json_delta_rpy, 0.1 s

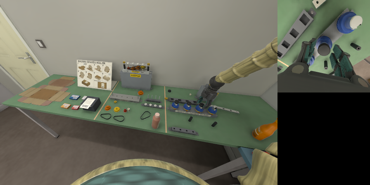R 648 -579 983, 1 0 -100, -96 -26 0, 54. Base. Camera 135 -5 1575, 76 -4 -65, -5 -100 0

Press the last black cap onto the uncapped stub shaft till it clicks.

{"arm": {"position": {"x": 1.6, "y": 0.4, "z": 8.3}}}
